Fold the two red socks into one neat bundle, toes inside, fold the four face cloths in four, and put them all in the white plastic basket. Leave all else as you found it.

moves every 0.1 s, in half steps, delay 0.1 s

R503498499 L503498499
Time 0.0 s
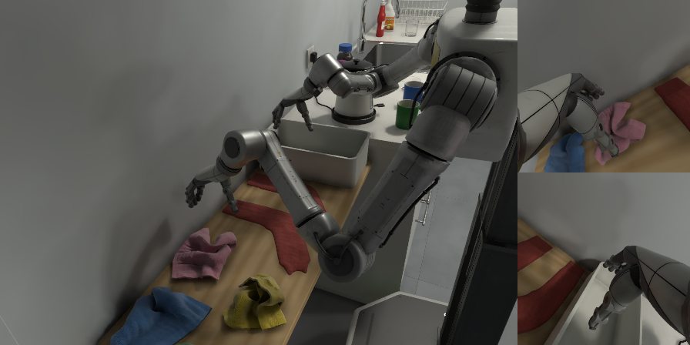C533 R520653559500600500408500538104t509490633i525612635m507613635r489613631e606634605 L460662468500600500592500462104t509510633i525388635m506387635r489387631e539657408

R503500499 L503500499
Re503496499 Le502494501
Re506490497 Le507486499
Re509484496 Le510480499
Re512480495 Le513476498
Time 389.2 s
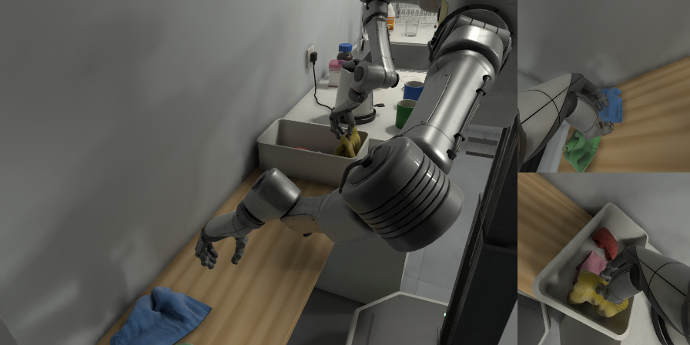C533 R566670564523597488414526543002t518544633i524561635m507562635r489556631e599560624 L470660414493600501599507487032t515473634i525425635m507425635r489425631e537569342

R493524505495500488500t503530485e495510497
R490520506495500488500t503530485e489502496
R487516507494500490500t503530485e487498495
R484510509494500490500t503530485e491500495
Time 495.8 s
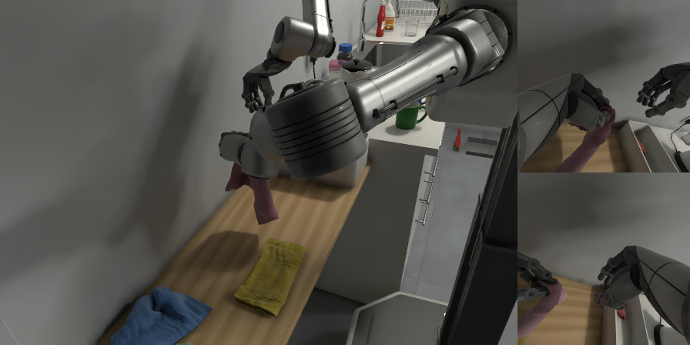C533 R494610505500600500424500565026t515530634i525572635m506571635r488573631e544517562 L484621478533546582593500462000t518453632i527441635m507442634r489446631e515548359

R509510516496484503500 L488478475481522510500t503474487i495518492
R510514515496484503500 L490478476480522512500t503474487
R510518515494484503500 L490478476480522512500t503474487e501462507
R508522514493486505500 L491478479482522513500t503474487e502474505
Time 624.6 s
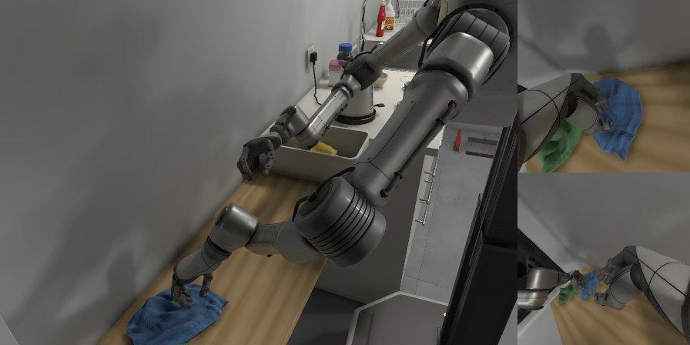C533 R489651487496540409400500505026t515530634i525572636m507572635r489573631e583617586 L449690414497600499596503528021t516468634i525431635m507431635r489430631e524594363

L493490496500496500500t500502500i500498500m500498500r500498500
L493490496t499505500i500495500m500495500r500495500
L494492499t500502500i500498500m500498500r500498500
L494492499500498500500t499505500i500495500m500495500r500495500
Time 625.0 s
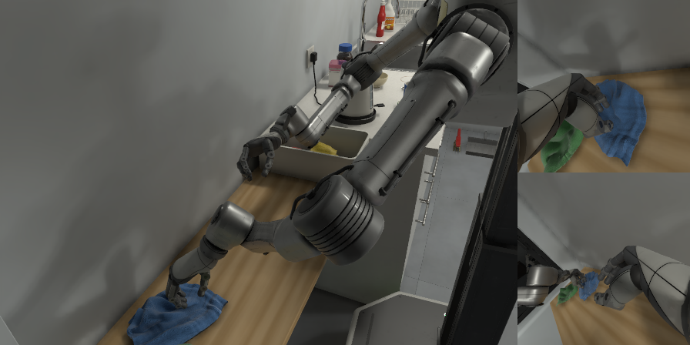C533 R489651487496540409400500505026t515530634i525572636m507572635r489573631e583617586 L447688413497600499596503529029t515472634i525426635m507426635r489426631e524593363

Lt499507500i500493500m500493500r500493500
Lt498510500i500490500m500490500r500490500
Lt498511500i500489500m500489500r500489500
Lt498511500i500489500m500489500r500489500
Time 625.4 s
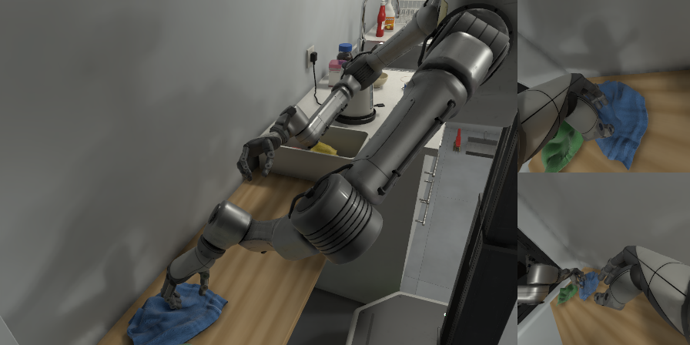C533 R489651487496540409400500505026t515530634i525572636m507572635r489573631e583617586 L446688413497600499595503530049t513481634i525416635m507416635r489416631e523593363

Lt498511500i500489500m500489500r500489500
Lt498511500i500489500m500489500r500489500
Lt498511499i500490500m500489500r500490500
Li500493500m500493500
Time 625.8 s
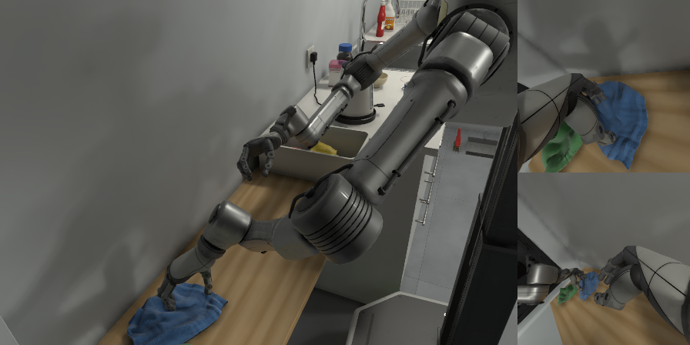C533 R489651487496540409400500505026t515530634i525572636m507572635r489573631e583617586 L446688413497600499595503530076t511495634i525402635m507402635r489402632e523593363

Lt499504500
L501498498
L500502496499498502500
L499506490
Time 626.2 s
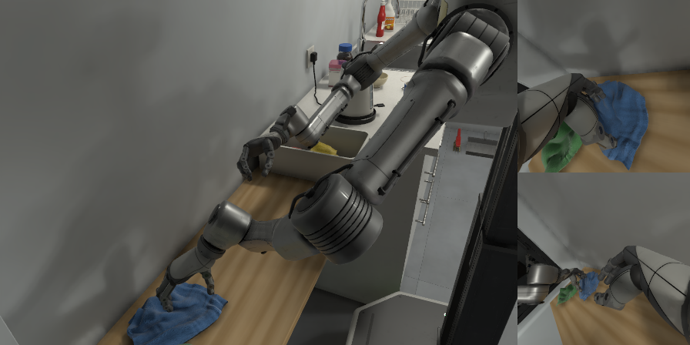C533 R489651487496540409400500505026t515530634i525572636m507572635r489573631e583617586 L446688413497600499595503531084t510499634i525399635m507399635r489399632e523593363

L499510486498498504500e497506505
L497512485498496504500
L497516485498496504500
L498520487
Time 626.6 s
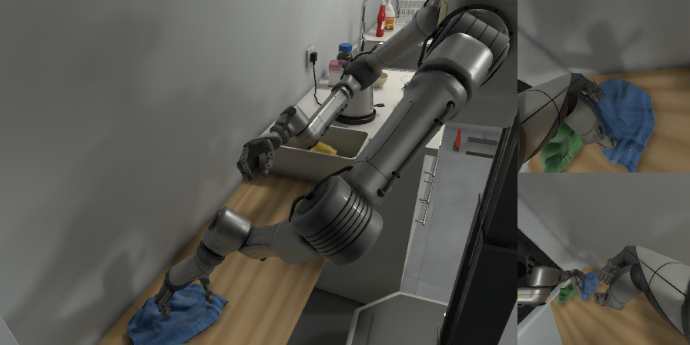C533 R489651487496540409400500505026t515530634i525572636m507572635r489573631e583617586 L445692409495600498594505533084t510499634i525399635m507399635r489399632e524595364

L501522494499498502500
L501520498
L502520501
L502520501
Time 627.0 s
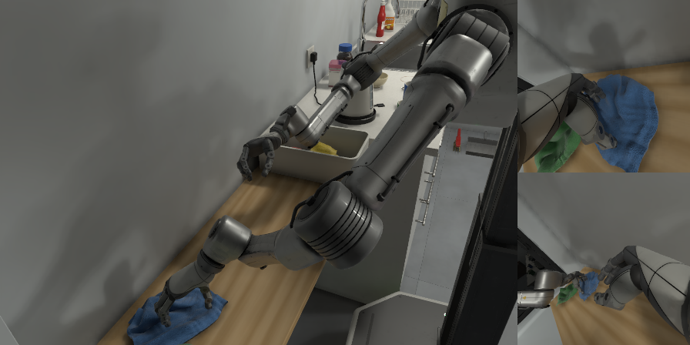C533 R489651487496540409400500505026t515530634i525572636m507572635r489573631e583617586 L444696408495600497594506534084t510499634i525399635m507399635r489399632e524599365

L504516500
L503508499
L504502502
hold
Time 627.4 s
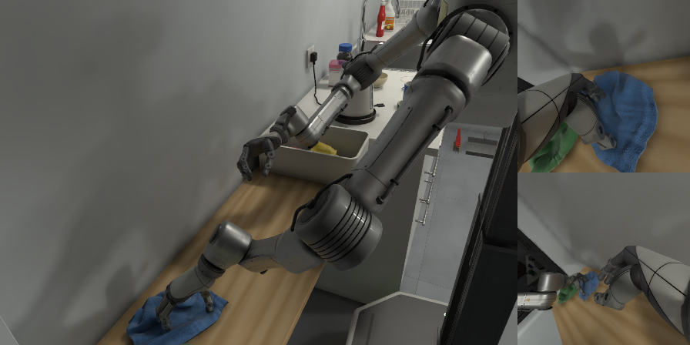C533 R489651487496540409400500505026t515530634i525572636m507572635r489573631e583617586 L444699408495600497594506534084t510499634i525399635m507399635r489399632e525600366

hold
Lt500500499
hold
L504502502i500501500m500501500
Lt500497500r500503500
L502502501501500503500t501488501i500506500m500504500r500506500
L502502501t501477500i499512501m500507500r500506500
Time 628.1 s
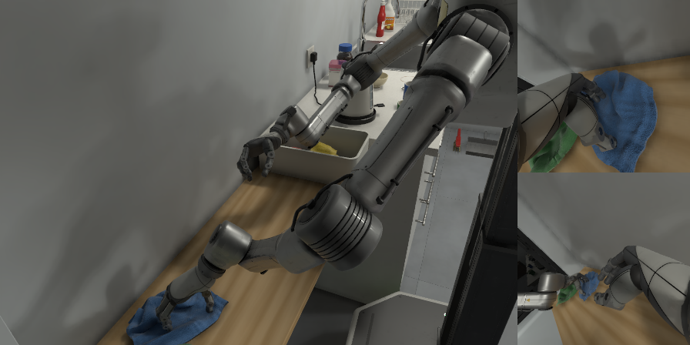C533 R489651487496540409400500504026t515530634i525572636m507572635r489573631e583617586 L445699408495600497594506534082t511498633i525400635m507400635r489400631e525601367

L502502501498500504500t502466498i499518500m500510500r500505500
Lt502466496i499518499m500511499r500505500
Lt501478496i500513498m500510499r500506500
Lt498495498i500504499m500505499
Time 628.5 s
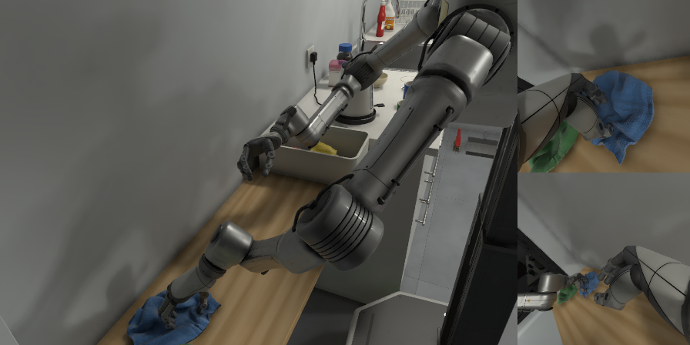C533 R489651487496540409400500505026t515530634i525572636m507572635r489573631e583617586 L445700408494600497594507534034t516466632i524420635m507412635r489407631e525601367

Lt497509502i501499500m500504500r500506500
L504498502501500503500t496521503i501492501m500499501r500503500
Lt497517503i501496501m500503501r500506500
L504500500499500502500t497519502i500495501m500499501r500501500
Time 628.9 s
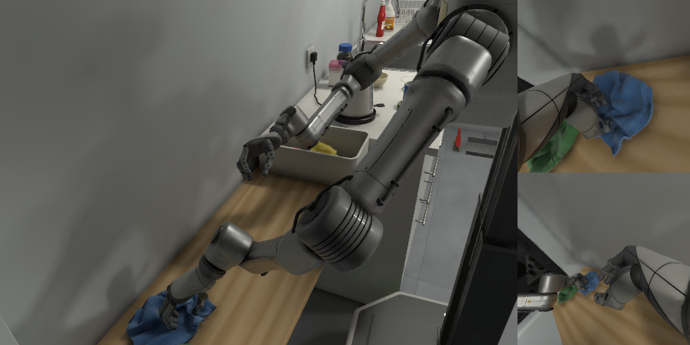C533 R489651487496540409400500505026t515530634i525572636m507572635r489573631e583617586 L444699408493600497594508534039t515472632i525418635m507415635r489413632e525601367

Li500499500m500501500r500502500
L504504500499500502500t498513501
Lt499506501i500502500m500501500r500501500
L506504501499500502500t500501501i500501500r500504500
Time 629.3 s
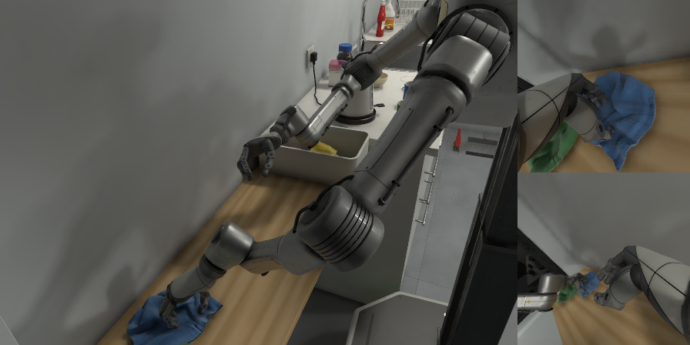C533 R489651487496540409400500505026t515530634i525572636m507572635r489573631e583617586 L444699408492600497594509534049t513481634i525416635m507416635r489416632e525601367

Lt500493500i500504500m500502500r500506500
Lt500500501i500502500r500502500
L502506501498500504500t500497500i500505500m500505500r500503500
L502504501t501497500i500505500m500505500r500503500
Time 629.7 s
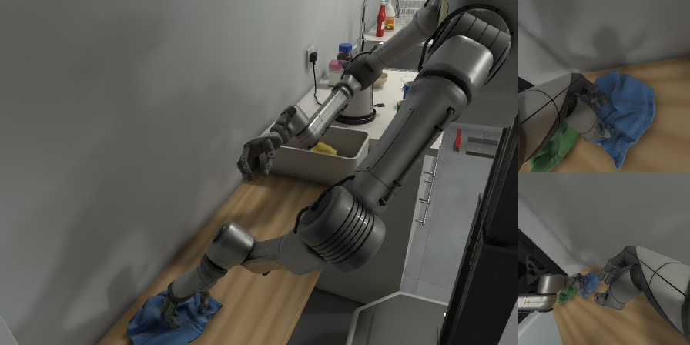C533 R489651487496540409400500505026t515530634i525572636m507572635r489573631e583617586 L445699408491600496594509533044t514479634i525420635m507419635r489420632e525602367

Li500505500m500505500r500505500
Lt501496500i500504500m500505500r500504500
Li500504500m500505500r500504500
L501502498i500504500m500505500r500504500
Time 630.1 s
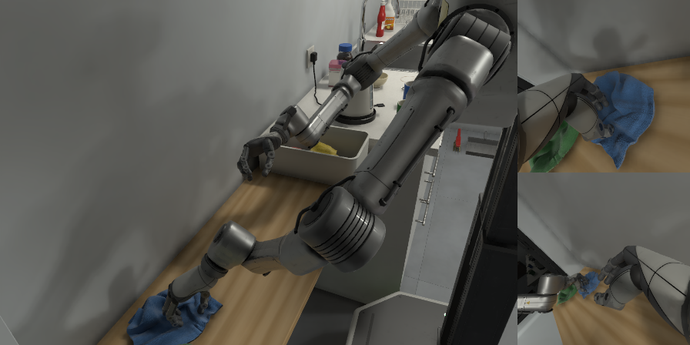C533 R489651487496540409400500504026t515530634i525572636m507572635r489573631e583617586 L445699409491600496594510533035t514477634i525426635m507425635r489425632e526602367

L501502498500500504500t501495500i500504500m500505500r500504500
Li500504500m500504500r500504500
Lt501495500i500504500m500504500r500504500
Lt501492500i500504500m500504500r500504500
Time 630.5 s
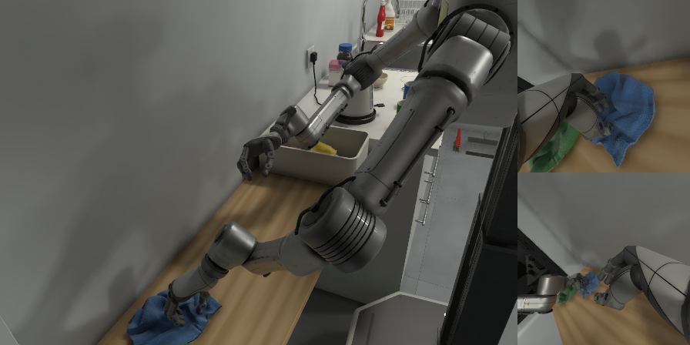C533 R489651487496540409400500505026t515530634i525572636m507572635r489573631e583617586 L445699408490599496594511533027t515474634i525431636m507431635r489430632e526602366

L503502499498500504500t501495500i500504500m500504500r500504500
Lt501493500i500504500m500504500r500504500
Li500504500m500504500r500504500
Lt501495500i500504500m500504500r500504500
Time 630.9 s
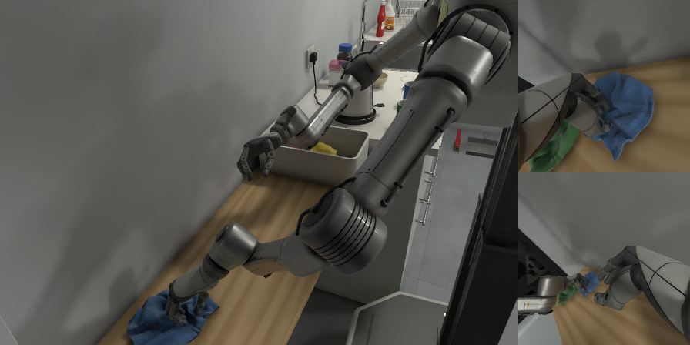C533 R489651487496540409400500505026t515530634i525572636m507572635r489573631e583617586 L445699408489599496594512533015t516467634i525436636m507436635r489435632e526602366

L502502501499498502500t501496500i500504500m500504500r500504500
Lt501496500i500506500m500505500r499506500
L502502501499500502500t501496500i500506500m500505500r499506500
Lt501496501i500506500m500505500r500506500
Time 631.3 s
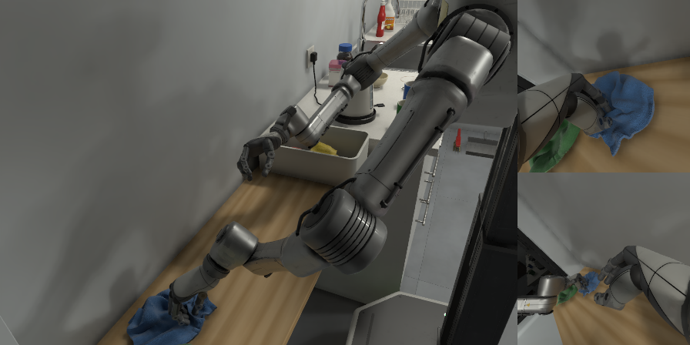C533 R489651487496540409400500505026t515530634i525572636m507572635r489573631e583617586 L445699409488599495593512533005t516463634i525441636m507441636r488442632e526603366

L501502498499500502500t501496500i500507499m500505500r500506500
Lt501495500m500506500r500505500
Lt501494498m500503498
Lt502480493i497512495m499506496
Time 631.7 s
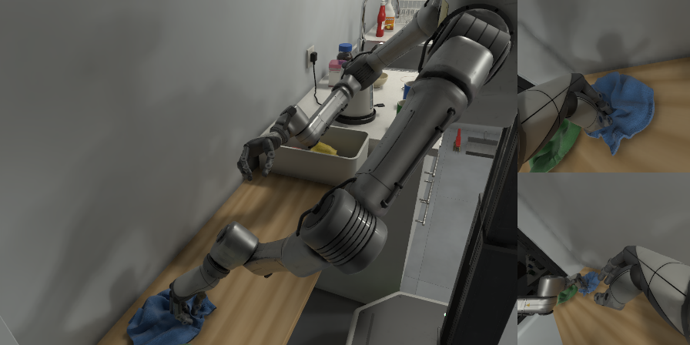C533 R489651487496540409400500505026t515530634i525572636m507572635r489573631e583617586 L445699409488599495593513533002t516462635i526445636m507444636r488448632e526603367

L503504499t504468487i495518492m499510494
Lt505463483i494521490m499512494
Lt505464483
Lt505464483
Lt504464483
L500498500t503470487i496517492m498509495r500498500
L501492498503500499500t502482494i498509496m498504497r500497500
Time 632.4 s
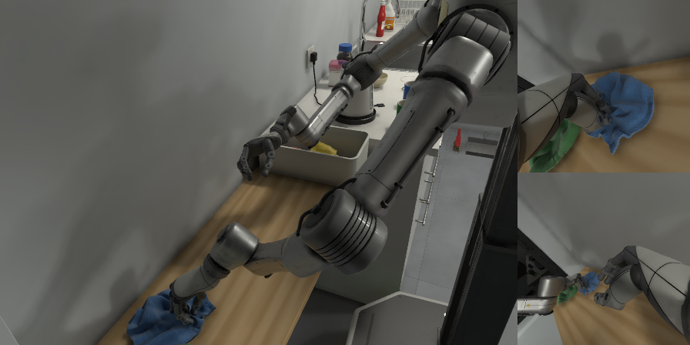C533 R489651487496540409400500505026t515530634i525572636m507572635r489573631e583617586 L445699409488599495593513533000t517460635i525444636m508444636r488448632e526603366

L501484498t500497499i500495500m499497499r500492500
L502476501502500496500t501497500i500499499m500499499r500495500
L503472504t500501500i500496498m500497499r500493500
L504472502499500497500t500499500i500499498r500497500
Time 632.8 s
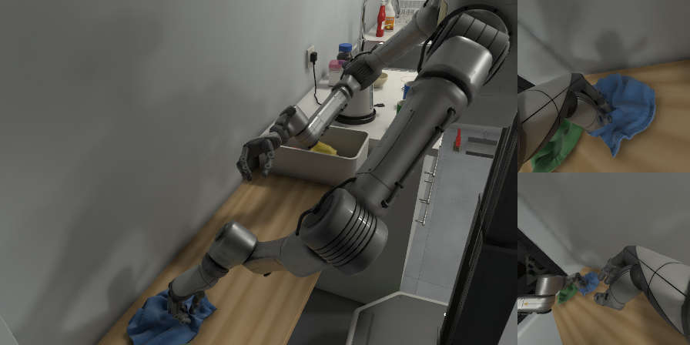C533 R489651487496540409400500505026t515530634i525572636m507572635r489573631e583617586 L444696408490599497594511533003t517459635i525440636m507441636r488442632e526600364

L504480500501500498500t500503500i500495499m499495500r500495500
L504490500502500496500t500502500i500498500m500498500r500498500
L504498502502500496500t499505500i500496501m500496500r500495500
L504498502500500496500t500502500i500499501m500499500r500498500
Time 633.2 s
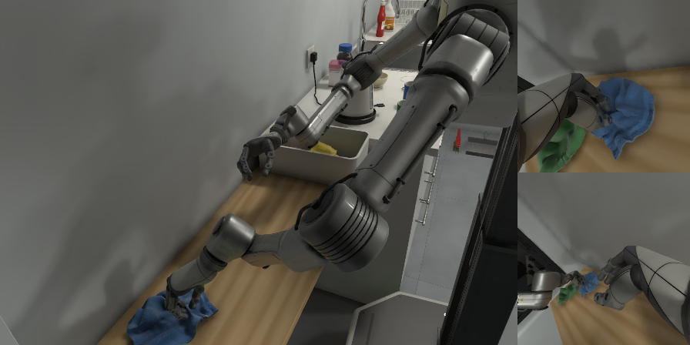C533 R489651487496540409400500505026t515530634i525572636m507572635r489573631e583617586 L445693409492600497594509533008t517461634i525437635m506437635r488437632e526598363

Lt499504500i500496501m500496500r500496500
L505496503501500498500t500501500i500499500m500499500r500499500
L505496503501500498500t499504500i500496500m500496500r500496500
L504496500502500496500t500501500i499500500m500500501r500499500
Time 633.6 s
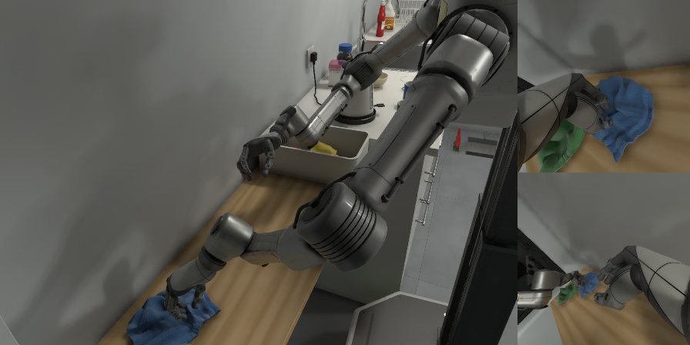C533 R489651487496540409400500505026t515530634i525572636m507572635r489573631e583617586 L445693409494600498594506533015t516465634i525434635m506434635r488433632e525597363

L504498500t499504500i500497500m500497500r500496500
L504498502501500498500t500501500i500499500m500499500r501500500
L505498503500500496500t499504500i500496500m500496500r500496500
Lt500500499i500499500m500499500r500500499
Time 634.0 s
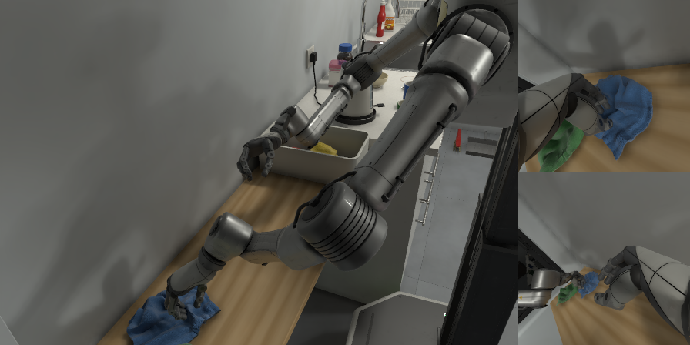C533 R489651487496540409400500505026t515530634i525572636m507572635r489573631e583617586 L446693409496600499594504533020t516468634i525431635m506431635r489431632e525597363

L504496502501500498500t500503500i500497500m500497500r500497500
L505496503501500498500t499506500i500494500m500494500r500494500
L505500503501500498500t498509500i500491500m500491500r500490500
L504504502t498511500i500489500m500489500r500489500
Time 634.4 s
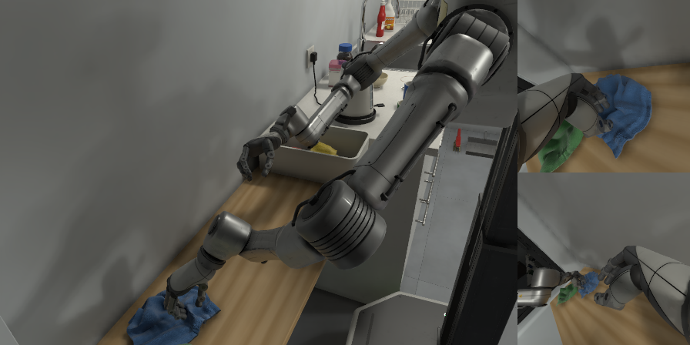C533 R489651487496540409400500505026t515530634i525572636m507572635r489573631e583617586 L446693409498600499594502534027t515471634i525428635m506428635r489427631e525596363

L502510501t498511500i500489500m500489500r500489500
L502512501t498511500i500489500m500489500r500489500
L503516499t498511500i500489500m500489500r500489500
L504518502t499509500i500491500m500491500r500491500e495510513
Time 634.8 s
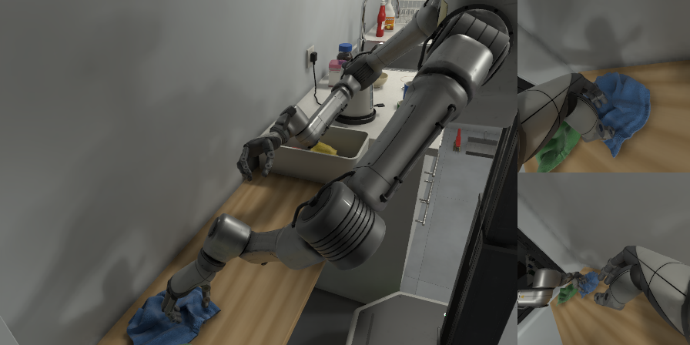C533 R489651487496540409400500505026t515530634i525572636m507572635r489573631e583617586 L446696409499600500594501533057t513486634i525412636m506412636r489412631e525598364

L504516502i500495500r500495500
L502512501
L503510499
L503506499
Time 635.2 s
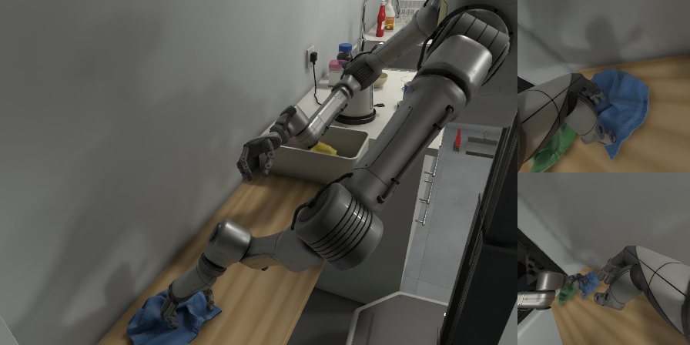C533 R489651487496540409400500505026t515530634i525572636m507572635r489573631e583617586 L446699409498600500594502533071t511493634i525406636m507406635r489405631e525600366

L504506500
hold
Lt500500499
hold
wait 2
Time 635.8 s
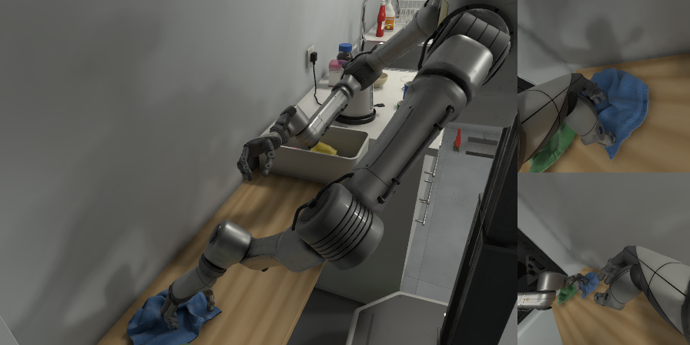C533 R489651487496540409400500505026t515530634i525572636m507572635r489573631e583617586 L446699409498600499594502533071t512493633i525406636m507406635r489405631e525600366

Lt500498500m500501500r500501500
Lt500496501r500504500
Lt501490501i500503500m500502500r500506500
Lt501480499i499509500m500505500
Lt502469496i499516499m500509499
Lt503465493i499520498m500512499r500502500
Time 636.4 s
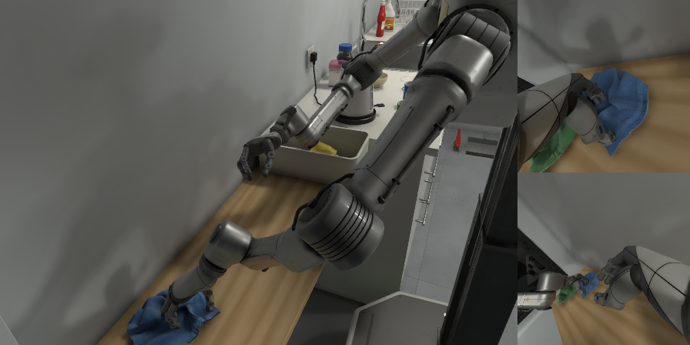C533 R489651487496540409400500505026t515530634i525572636m507572635r489573631e583617586 L447699409498600500594502533057t513483634i524410636m507408635r489411631e525600366

Lt502475494i499517498m500512499r500505500
Lt499491498i500511498m500511499r500509500
Lt498502502i500505500m500508500r500510500
Lt497508503i500499500m500503500r500506500
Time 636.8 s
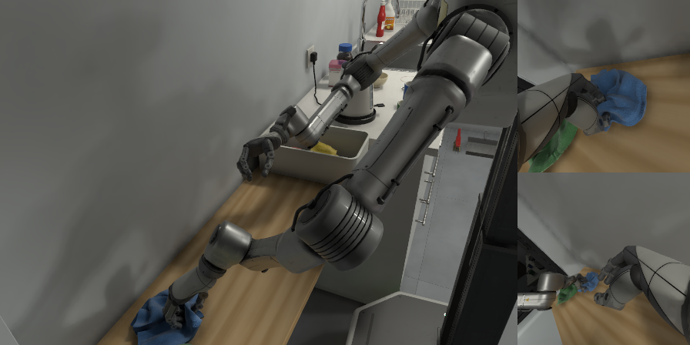C533 R489651487496540409400500505026t515530634i525572636m507572635r489573631e583617586 L446700409498600499594502534014t518455628i524428634m506421634r489415631e525600366

L505502503500500500500t497513504i501497501m500500501r500503500
Lt496519504i501492502m500496502r500498500
Lt497514503i501495502m500499502r500501500
Lt498514503i501494502m500498502r500500499
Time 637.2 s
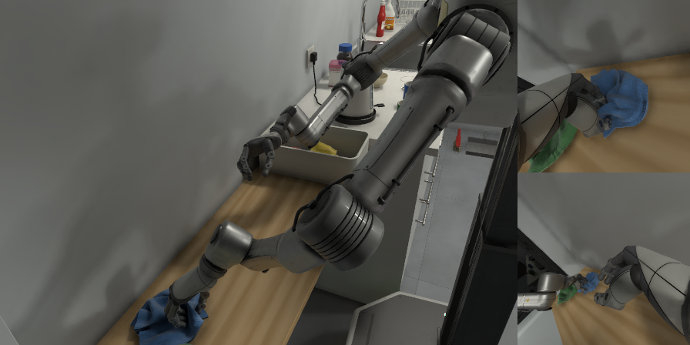C533 R489651487496540409400500505026t515530634i525572636m507572635r489573631e583617586 L446700409498600499594503534028t516468633i525425635m506423634r489421631e525600366

Lt499507502i500499501m500499501r500501500
Lt499503501i500501500m500501500r500502500
Lt500501500r500500501
Lt500499500r500504500
Lt501492499i500505499m500502500r500506500
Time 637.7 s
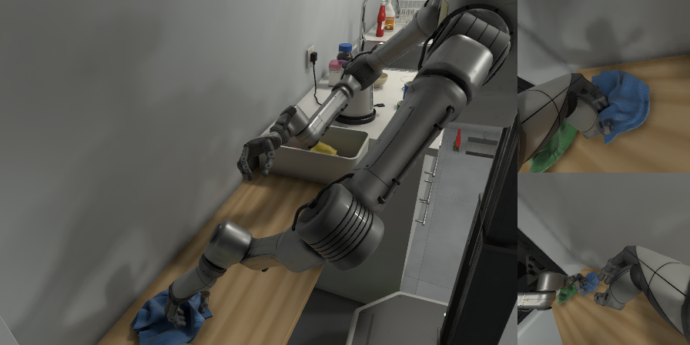C533 R489651487496540409400500505026t515530634i525572636m507572635r489573631e583617586 L446699409498600499594502534033t515473634i525424636m506424635r489422632e525600366

L504504500t502481495i499512497m500505498r500507500
Lt503470489i498517495m500508497r500504500
L504504500499500502500t503471488i498517495m500509497r500503500
Lt501482493m500507499r500502500
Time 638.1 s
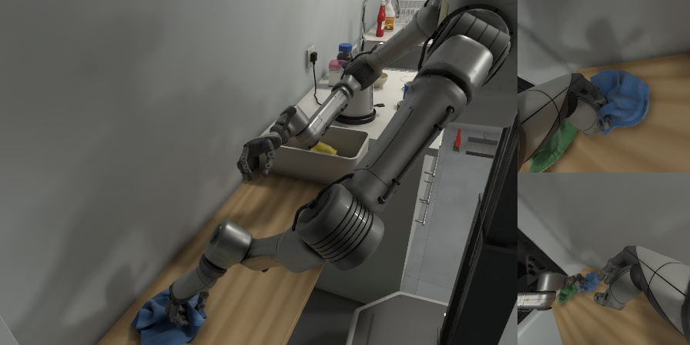C533 R489651487496540409400500505026t515530634i525572636m507572635r489573631e583617586 L446700409498600499594502533006t518454629i524435632m506429633r489429632e525600366

L505502503t500485494r500503500
Lt501484493i499512496m500506499r500503500
Lt501483493i499514496m500507499r500504500
L502504501t501482492
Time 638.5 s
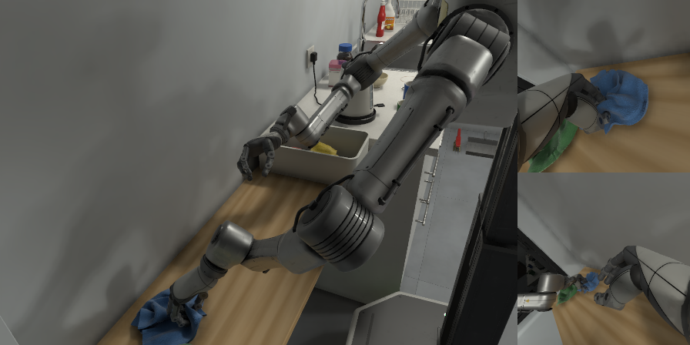C533 R489651487496540409400500505026t515530634i525572636m507572635r489573631e583617586 L446700409497600499594503533003t518453630i524435633m506432633r489433631e525601366

Lt501482491i499515495m500507498
Lt501480491i498515495m500507498r500502500
Lt501480491m500507498r500502500
Lt501480491i498516495
Lt502479490i499516494m500508498r500502500
Lt502479490i499517494
Lt502478490r500502500
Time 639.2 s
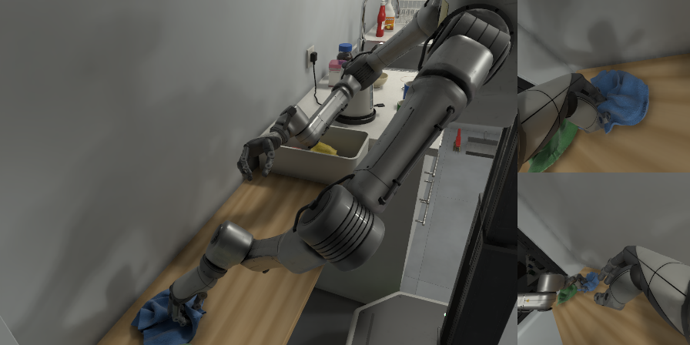C533 R489651487496540409400500504026t515530634i525572636m507572635r489573631e583617586 L446700409497600499594503534002t518453631i526437635m507435634r489438632e525601366

Lt502478490
Lt502477489i497517493m499508497
Lt502477489m499509497r500501500
Lt502477489
Lt502477489r500501500
L505504503t502477489
L505498503t502477489
L505486503t502477489
L504470502500504500500t502477489i496518493r500501500
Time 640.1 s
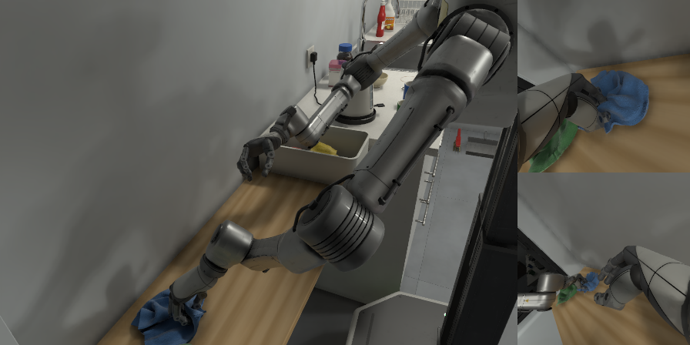C533 R489651487496540409400500505026t515530634i525572636m507572635r489573631e583617586 L447699409497600499594503533001t518453631i526436635m506435635r489439632e525600366

L502454501500506500500t502477489
L504442502500508500500t502477489
L504436505500510500500t502476488i498519492m500509496
L504434505500516500500t502476488e492448477
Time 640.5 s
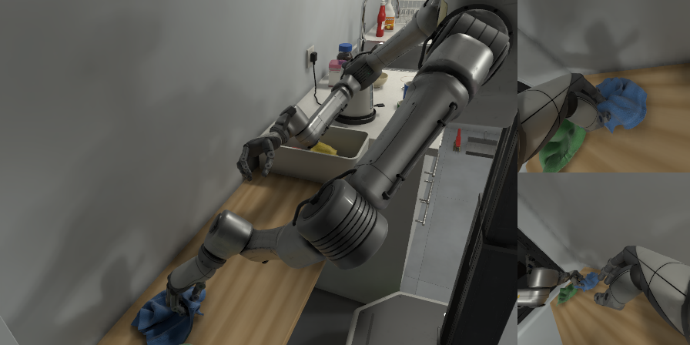C533 R489651487496540409400500505026t515530634i525572636m507572635r489573631e583617586 L447688410497600499596503528001t518453631i524436635m506436635r489440632e525593361

L504434505501522498500t502476488
L504434505499528497500t502476488
L506432506500530496500t502476488
L508432507502532496500t502477488r500501500
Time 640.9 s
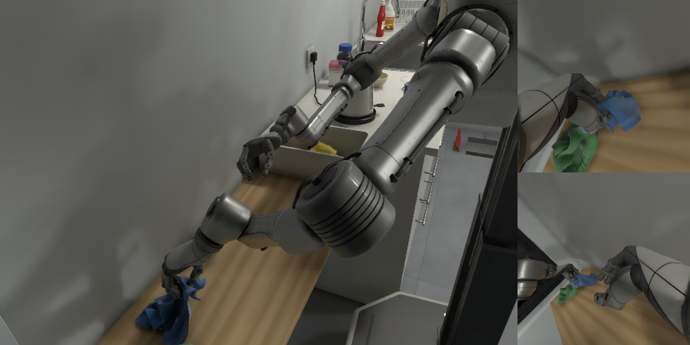C533 R489651487496540409400500504026t515530634i525572636m507572635r489573631e583617586 L447675411498600499599502510001t518453631i524436635m506436635r489440632e525580355

L508436507502534496500t502477488
L507438508501534498500t502477488
L507442508499532497500t502477488
L507446508499532497500t502477488
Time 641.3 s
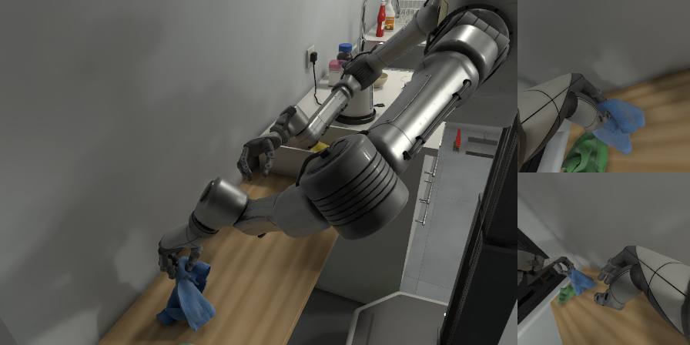C533 R489651487496540409400500504026t515530634i525572636m507572635r489573631e583617586 L448662412500600500599500486001t518453631i524436635m506436634r489441632e526568350

L507448508501530498500t502477488
L509450509501528498500t502477488e497450496
L510452510498528499500t502477488e499450497
L511452513498528499500t502477488e498454499
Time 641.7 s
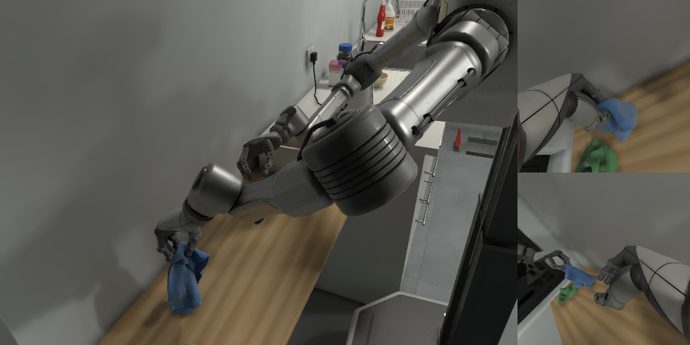C533 R489651487496540409400500504026t515530634i525572636m507572635r489573631e583617586 L449652414500600499594499465001t518453631i524436635m506436634r489441632e526557349

L514454512498528499500t502477488e500458500
L516456513498528499500t502477488e500458500
L513454514497528501500t502477488
L515458515497528501500t502477488i498520492
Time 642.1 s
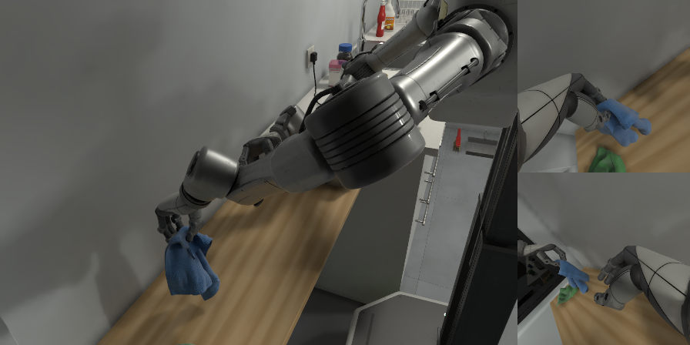C533 R489651487496540409400500504026t515530634i525572636m507572635r489573631e583617586 L452643416500600497585499447000t518452631i524436635m506436634r489441632e527548348

L516458516497530501500t502477489
L517458519498530499500t502477489
L517460519498528499500t502477488
L517464519497528501500t502477488
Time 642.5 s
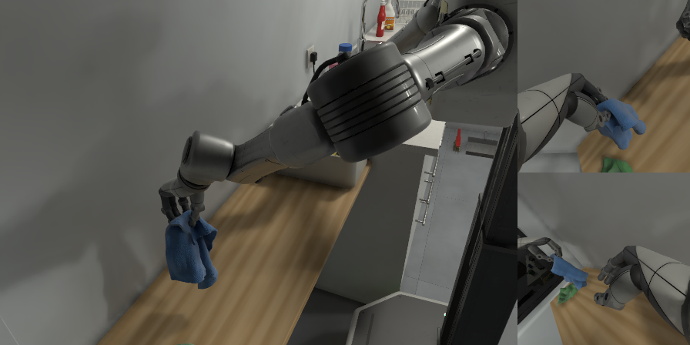C533 R489651487496540409400500504026t515530634i525572636m507572635r489573631e583617586 L454635419499600496572498430000t518452631i526436635m506436634r489441632e527541349

L518466517497528501500t502477488
L520466518497528501500t502477488
L517468519497528501500t502477488
L519472520497528501500t502477488
